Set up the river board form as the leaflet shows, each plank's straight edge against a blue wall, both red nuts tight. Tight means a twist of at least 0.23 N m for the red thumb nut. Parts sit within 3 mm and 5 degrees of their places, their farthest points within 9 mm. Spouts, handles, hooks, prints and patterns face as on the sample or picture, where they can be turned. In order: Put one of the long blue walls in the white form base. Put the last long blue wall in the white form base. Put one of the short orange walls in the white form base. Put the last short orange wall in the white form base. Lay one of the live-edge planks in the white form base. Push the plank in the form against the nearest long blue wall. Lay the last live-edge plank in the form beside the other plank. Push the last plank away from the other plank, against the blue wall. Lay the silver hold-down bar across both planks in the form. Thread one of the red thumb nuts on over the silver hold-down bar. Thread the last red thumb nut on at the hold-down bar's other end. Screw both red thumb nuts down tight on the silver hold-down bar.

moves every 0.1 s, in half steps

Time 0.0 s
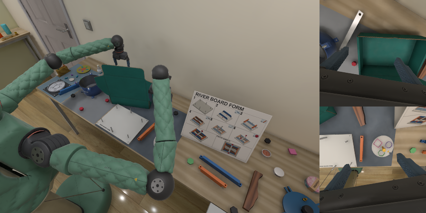C548 R497676415500600500593500463110e493668297 L418695540500600500593500463110e296663510

R497496497500500500460 L497496497
R504502493500502500460
R514512485500508500460
R528526475500514500460 L496498499
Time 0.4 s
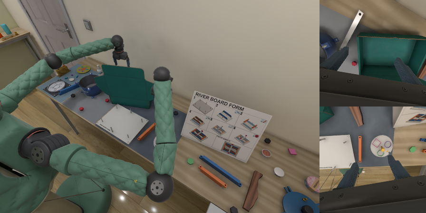C548 R500679413500600500591500459059e493670296 L418695540500600500593500463110e296663510

R541536464500520500475
R555546453500526500500
R564554447501528498500
R567558446501530498500
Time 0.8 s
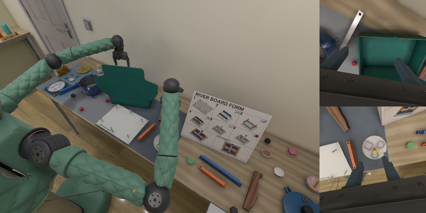C548 R513690403500600500582500442045e490680288 L418696540500600500593500463110e296663510

R567558444500532500500e484546469
R568560442500532500500
R569558445501530498500
R570560443499530498500
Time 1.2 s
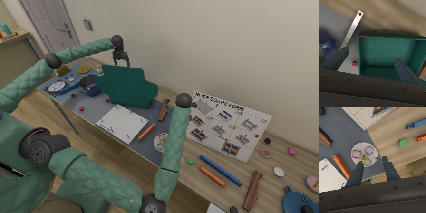C548 R529704390500600500566500424045e485690280 L418696540500600500593500463110e296663510

R567558444500532500500e488522482
R567558444500532500500e489524487
R567558444501530498500e491520489
R569558445501530498500e493510490
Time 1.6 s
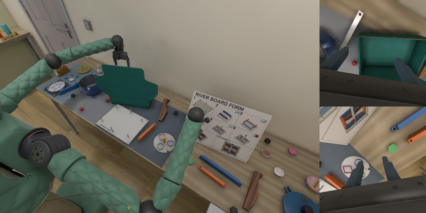C548 R545718378499600500546501411045e481697274 L418696540500600500593500463110e296663510

R568558442501532498500e496504493
R567556446499532498500e499500498
R567558446499530498500e501500502
R562556449500528500500e505486504
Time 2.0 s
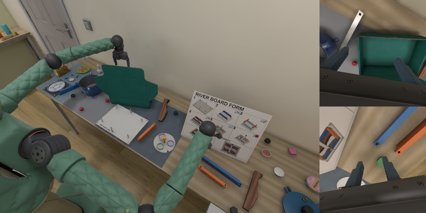C548 R561732366500600500523500403045e479700271 L418696540500600500593500463110e296663510

R554550455500524500500e506474502
R543538464501520498500e509474507
R530528475501514498500e509482511
R514516487501522498500e511488513
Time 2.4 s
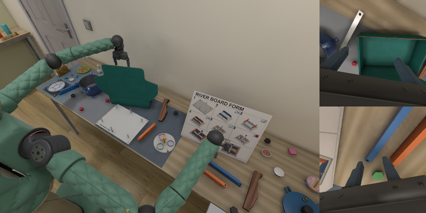C548 R570741359500600500508500400045e479698270 L418696540500600500593500463110e296663510

R504506495501542498500e511490513
R496496499500564500500e509494513
R496494499500582500500
R496496499500582500500
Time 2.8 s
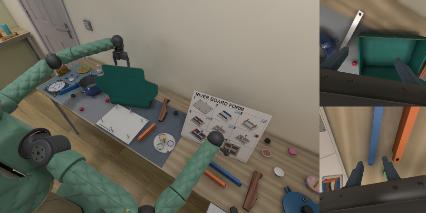C548 R570742359500600500458500409045e479698270 L418696540500600500593500463110e296663510

R496496499500570500500
R496496499500544500500
R498496501500518500500
R498494501
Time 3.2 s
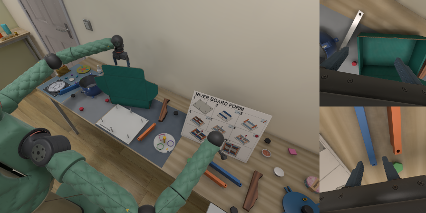C548 R570742359500600500435500424045e479697270 L418696540500600500593500463110e296663510

hold
hold
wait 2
R494492498
R492492498
